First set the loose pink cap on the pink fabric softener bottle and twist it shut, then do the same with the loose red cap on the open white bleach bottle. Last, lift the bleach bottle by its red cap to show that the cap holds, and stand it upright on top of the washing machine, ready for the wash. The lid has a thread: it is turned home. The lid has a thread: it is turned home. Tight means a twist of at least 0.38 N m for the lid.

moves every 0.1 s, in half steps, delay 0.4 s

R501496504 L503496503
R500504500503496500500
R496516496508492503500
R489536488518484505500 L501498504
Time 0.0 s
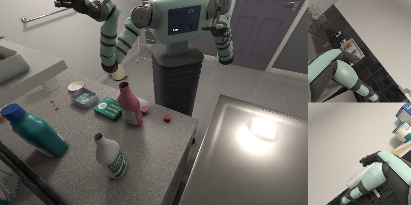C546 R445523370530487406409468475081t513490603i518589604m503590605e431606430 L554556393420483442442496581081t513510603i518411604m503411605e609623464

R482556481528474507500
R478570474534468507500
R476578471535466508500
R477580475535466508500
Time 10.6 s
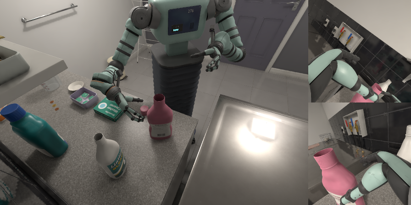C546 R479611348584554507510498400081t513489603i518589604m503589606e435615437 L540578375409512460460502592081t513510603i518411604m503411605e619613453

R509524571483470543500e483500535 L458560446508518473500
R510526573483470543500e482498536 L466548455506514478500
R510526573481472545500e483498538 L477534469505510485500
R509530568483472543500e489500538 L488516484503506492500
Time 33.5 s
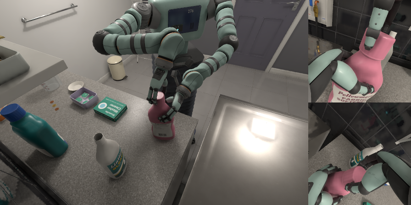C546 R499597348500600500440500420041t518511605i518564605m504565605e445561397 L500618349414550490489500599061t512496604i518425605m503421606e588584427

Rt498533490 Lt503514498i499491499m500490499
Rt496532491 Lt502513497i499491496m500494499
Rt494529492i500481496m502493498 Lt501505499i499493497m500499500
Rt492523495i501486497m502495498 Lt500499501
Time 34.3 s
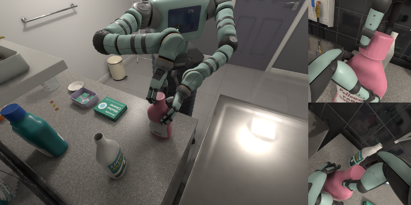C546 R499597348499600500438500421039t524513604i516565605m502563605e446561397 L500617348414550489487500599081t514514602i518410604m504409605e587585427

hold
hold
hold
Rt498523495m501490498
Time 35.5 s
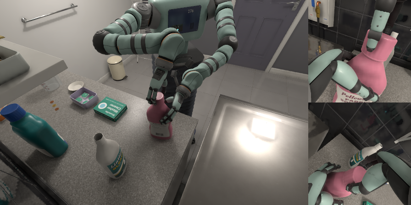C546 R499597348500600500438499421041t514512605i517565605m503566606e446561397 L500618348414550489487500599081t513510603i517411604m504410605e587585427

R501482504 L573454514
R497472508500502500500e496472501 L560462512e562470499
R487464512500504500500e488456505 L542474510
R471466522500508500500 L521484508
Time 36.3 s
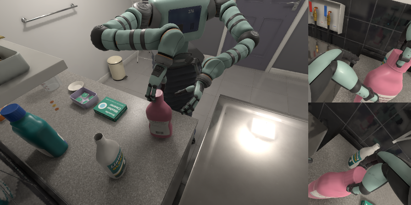C546 R498593349500600500437500422041t512511605i517564605m504566606e444555398 L521606351414550488487500599081t513510603i517411604m504410605e611581428

R439492540501516501500
R439492540501516501500t503534490
R439494540500516500500
R446500536500514500500
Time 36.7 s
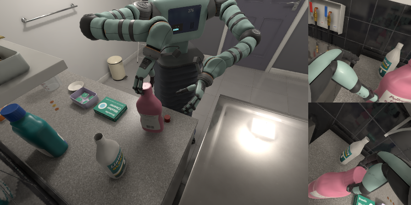C546 R486590355500600499431500428041t512511605i518564605m504566606e434547405 L521605351414550489487500599081t513510603i517411604m504410605e612580428

R454506530501512501500
R468516522501508501500
R484522512500504500500
R496522507
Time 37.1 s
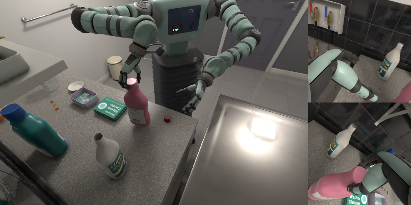C546 R472590363500600499422500437041t512512605i517564605m504566605e424543414 L521605351414550489487500599081t513510603i517411604m504410605e612579428

R501516504t504534490m500487496
R503510503
R503502503
hold
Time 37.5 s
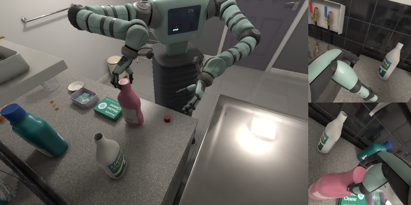C546 R464595368500600500419500442041t512512605i517564605m504566605e420543420 L521605351414550489487500599081t513510603i517411604m504410605e612579428

hold
hold
R501500501 L501498501
hold
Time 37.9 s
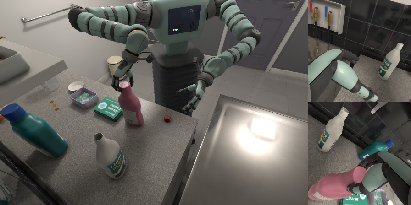C546 R464598368500600500419500442041t512512605i517564605m504566605e419544419 L521605351414550489487500599081t513510603i517411604m504410605e612579428

hold
hold
hold
R501502501t504530492i500482496m500489498
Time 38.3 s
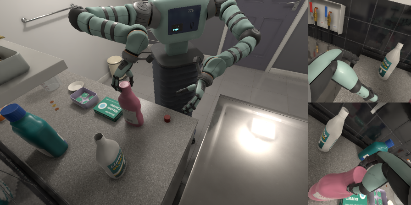C546 R464598368500600500419500442041t512512605i517564605m504566605e419544419 L521605351414550489487500599081t513510603i517411604m504410605e612579428

Rt502514498i500492499m500495499
Rt500499500i500501500m501500500
Rm501501500
Rt500499500i500502500m500502500
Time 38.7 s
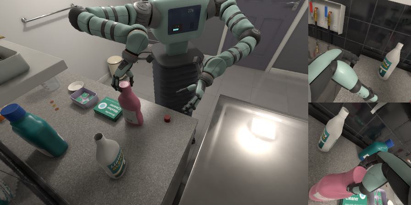C546 R464598368500600500419500442041t512512605i517564605m504566605e419544419 L521605351414550489487500599081t513510603i517411604m504410605e612579428

Rt500499500i500502500m500502500
Rt500497500i500504500m500504500
Rt500492499i500509500m500509500
Rt501491499i500509500m500509500
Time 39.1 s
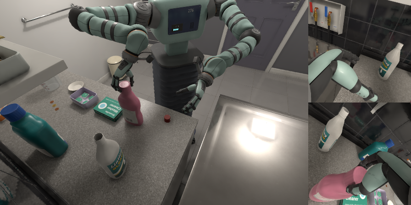C546 R464598368500600500419500442045t512509605i517565605m504567605e419544419 L521605351414550489487500599081t513510603i517411604m504410605e612579428

Rt501495500i501506500m500505500
Rt500499500i501503500m500501500
R503490503 L500502506500502494500
R503478503 L495512510498506486500
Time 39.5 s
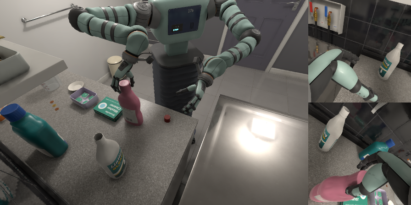C546 R464599368500600500419500442053t512506605i517570605m504572605e419544419 L521605351414550489487500599081t513510603i517411604m504410605e612579428

R500462503t500501500 L489524518494514476500
R499446499499502499500 L484536526493520466500
R492446488490504495500 L482546531492522456500
R483456473481504491500 L480550532492524450500
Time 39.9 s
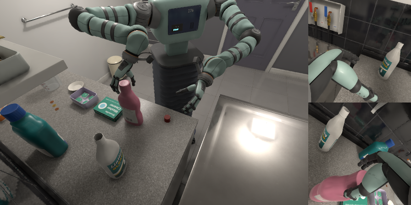C546 R464598368500600500419500442063t512501604i518576605m504577605e419544419 L521605352415552489488500599081t513510603i517411604m504410605e612579428

R473470454472506485500 L476552533492526450500
R465484439464508479500 L475554535490528449500
R461490432457510477500 L476554533490528449500
R459492429454510477500 L478554535490526449500
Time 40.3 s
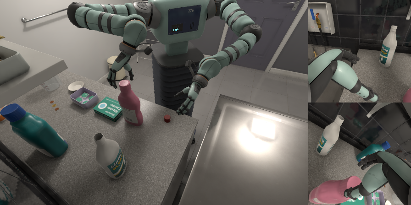C546 R463589366502600497418499443062t512502604i518577605m504577605e419540421 L518614356430571496502507600081t513510603i517411604m504410605e608572425

R459494429454510477500 L478552535490524452500
R463494431456510476500 L479548533492524456500
R464494432457510477500 L484538526494518464500
R464496435458510479500 L488526519495512474500e460520507
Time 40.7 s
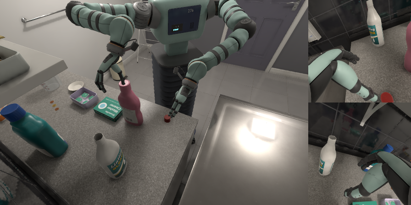C546 R456585352515595472414498449062t512502604i518577605m504577605e415540427 L513628363461592503526508596081t513510603i517411604m504410605e596566422

R472498450467508482500 L495512513498508486500e480520505
R484498465476506489500
R494494481486504494500
R499496496
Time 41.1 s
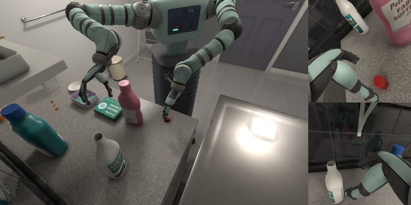C546 R448583335527577442410499456062t512502604i518577605m504577605e413542430 L510639369494600501543502590081t513510603i517411604m504410605e583566422

hold
hold
hold
hold
